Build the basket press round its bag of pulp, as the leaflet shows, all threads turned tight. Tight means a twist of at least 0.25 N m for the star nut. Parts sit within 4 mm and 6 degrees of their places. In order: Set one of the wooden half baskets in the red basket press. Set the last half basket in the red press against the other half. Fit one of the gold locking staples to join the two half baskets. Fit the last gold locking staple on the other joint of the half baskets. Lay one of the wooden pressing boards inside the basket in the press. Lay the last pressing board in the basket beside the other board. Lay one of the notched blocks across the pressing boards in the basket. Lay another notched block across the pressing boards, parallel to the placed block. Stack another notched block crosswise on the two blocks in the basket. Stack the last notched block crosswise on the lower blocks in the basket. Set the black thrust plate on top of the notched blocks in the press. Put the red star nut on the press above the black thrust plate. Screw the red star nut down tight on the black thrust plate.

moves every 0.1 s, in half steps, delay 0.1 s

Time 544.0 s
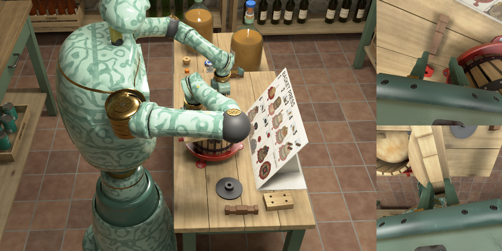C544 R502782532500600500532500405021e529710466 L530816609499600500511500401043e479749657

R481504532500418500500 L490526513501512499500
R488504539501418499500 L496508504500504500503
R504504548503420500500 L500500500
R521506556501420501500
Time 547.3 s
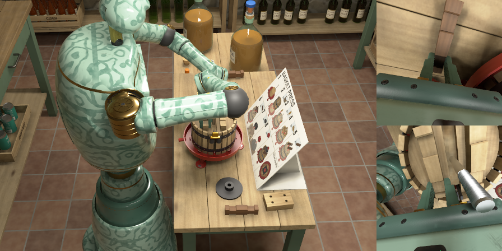C544 R514798556500600500600500500021e530712494 L527834610500600500503500400021e473758655

hold
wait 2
R501498501
hold
R501500501
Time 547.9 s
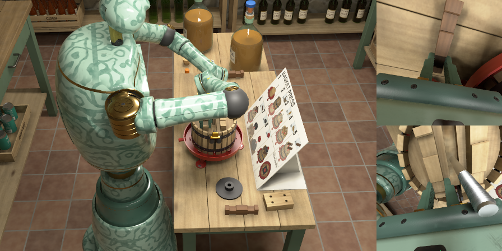C544 R514799556500600500600500500021e530713494 L527834610500600500503500400021e473758655

R501502501500500500510
R500502500500500500508
hold
hold
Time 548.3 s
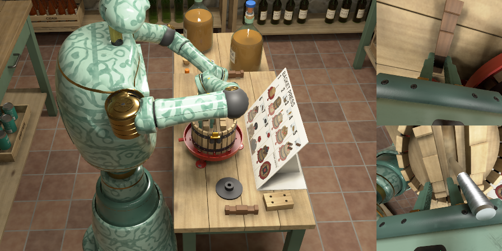C544 R514799556500600500600500500031e530713494 L527834610500600500503500400021e473758655

R500496500 L499500501
R499476501 L500486503
R500454500 L502466504
R511450486500508500500 L509436505
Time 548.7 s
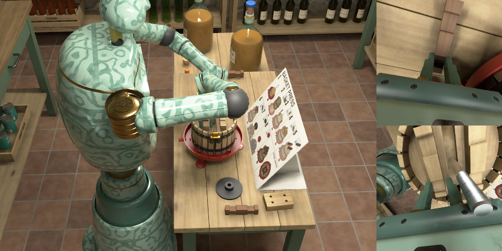C544 R515797556500600500600500500029e530711494 L527833610500600500503500400021e473758655

R529456467500518500500 L517412502
R556472440500530500500e498474429 L524402487500502500500
R575486420500542500500 L527398471
R584496411500550500500 L527398454500502500500
